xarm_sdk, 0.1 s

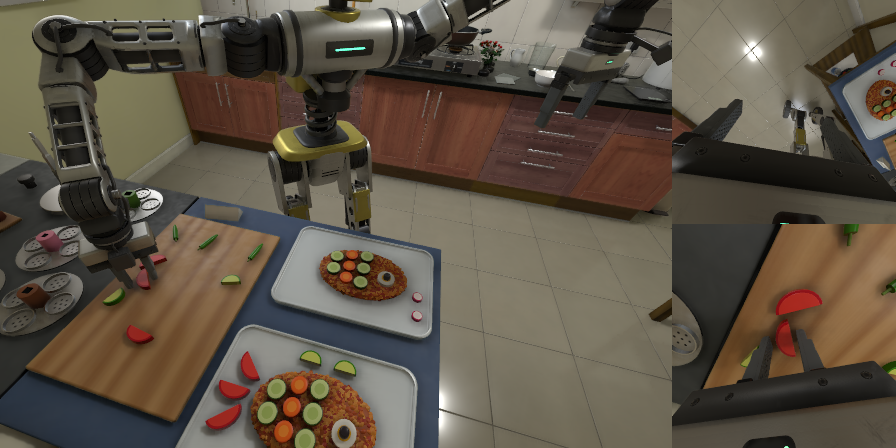R 267 -543 827, 0 0 -100, -11 99 0, 35. L 439 322 1122, 0 0 -100, 0 -100 0, 110. Base. Camera 776 -356 1357, -65 34 -68, 42 90 5
right.set_servo_cartesian([266.9, -542.5, 827.1, -179.9, -0.2, -173.9])
right.set_gripper_position(270)
left.set_servo_cartesian([439.2, 321.6, 1122.2, -180.0, 0.0, 0.0])
left.set_gripper_position(850)
base.move(0.0, 0.0, 0.0)

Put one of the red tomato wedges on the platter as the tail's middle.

right.set_servo_cartesian([266.9, -542.6, 827.1, -180.3, 0.1, -173.9])
right.set_gripper_position(146)
base.move(-0.1, 0.1, 0.0)
